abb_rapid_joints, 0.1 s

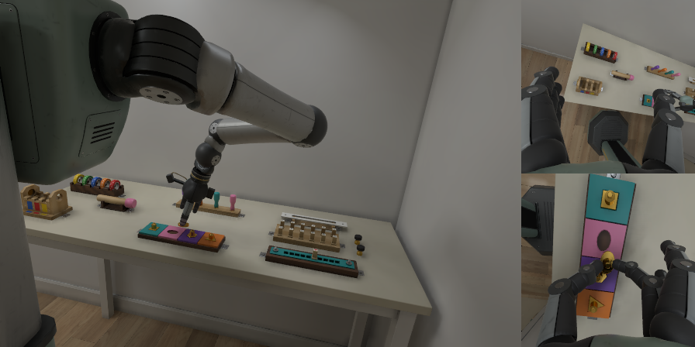R joints 64 49 -88 111 -63 -12 136, 439 -142 68, 1 31 -95, 99 13 5, 11, tips 0 -16 144, 23 77 145, 0 13 146, -23 78 145. L joints 45 122 -27 139 -46 15 -127, 432 383 439, 61 -18 -77, 2 -97 25, 126, tips 0 76 145, 23 -74 147, 0 -74 147, -23 -74 147. Torso joints 813. Base. Camera -411 -427 520, 95 6 -30, 9 -99 9
T_ROB_R: MoveAbsJ [64.0,49.3,-87.5,110.7,-63.0,-12.4,136.2], vmax, fine, tool0;
T_ROB_R: g_MoveTo 11.1;
T_ROB_R: Set_thumb [0.0,-15.7,144.2];
T_ROB_R: Set_index [23.0,77.5,145.0];
T_ROB_R: Set_middle [0.0,13.1,145.5];
T_ROB_R: Set_ring [-23.0,78.1,145.0];
T_ROB_L: MoveAbsJ [44.8,122.1,-27.2,139.5,-46.1,14.6,-126.6], vmax, fine, tool0;
T_ROB_L: g_MoveTo 126.1;
T_ROB_L: Set_thumb [0.0,75.8,144.9];
T_ROB_L: Set_index [23.0,-74.1,146.5];
T_ROB_L: Set_middle [0.0,-74.1,146.5];
T_ROB_L: Set_ring [-23.0,-74.1,146.5];
Set_torso [813.3];
Set_base [0.0,0.0,0.0];

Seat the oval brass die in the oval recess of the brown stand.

T_ROB_R: MoveAbsJ [63.4,48.9,-87.8,110.8,-62.4,-13.1,136.0], vmax, fine, tool0;
T_ROB_R: g_MoveTo 0.0;
T_ROB_R: Set_thumb [0.0,-11.4,143.2];
T_ROB_R: Set_index [23.0,77.6,144.9];
T_ROB_R: Set_middle [0.0,5.0,142.4];
T_ROB_R: Set_ring [-23.0,77.8,145.1];
T_ROB_L: MoveAbsJ [44.9,122.1,-27.3,139.5,-46.1,14.6,-126.6], vmax, fine, tool0;
